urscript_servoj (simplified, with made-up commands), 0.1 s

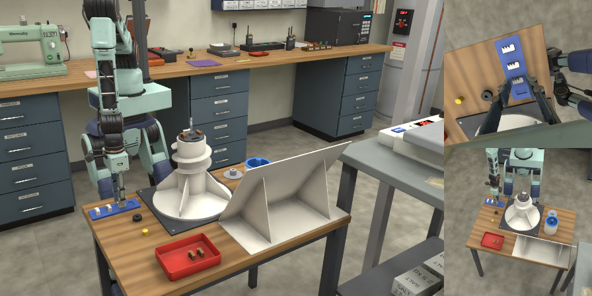R joints 34 52 0 129 -10 -1 73, 305 -192 33, 0 -1 -100, -99 14 -1, 40. Torso joints 402. Base. Camera 1421 -655 737, -71 58 -40, 63 77 1
servoj([0.5991, 0.9062, -0.0084, 2.2491, -0.1665, -0.0214, 1.2698])
rq_move(181)
set_torso([0.402])
set_base([0.000, 0.000, 0.0000])

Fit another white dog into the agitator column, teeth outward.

servoj([0.5959, 0.9210, -0.0100, 2.2425, -0.1642, -0.0316, 1.2698])
set_base([0.000, 0.000, -0.0002])
